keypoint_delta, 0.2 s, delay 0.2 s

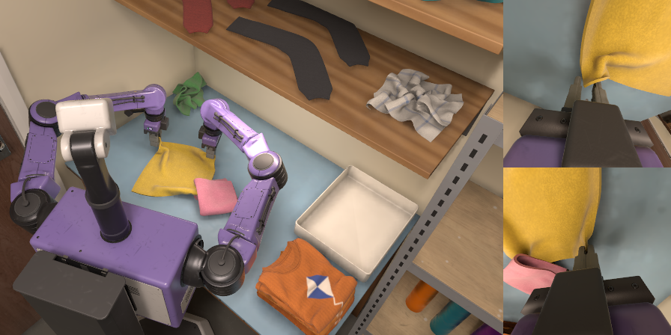R -98 1138 1021, -10 100 2, 23 0 97, 4. L -303 1145 1089, -10 100 2, -18 0 -98, 23. Base. Camera 1189, 3 76 65, 100 -4 0

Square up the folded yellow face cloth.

R500504502503500506501500497 L496481510504502493513501508 B500500500
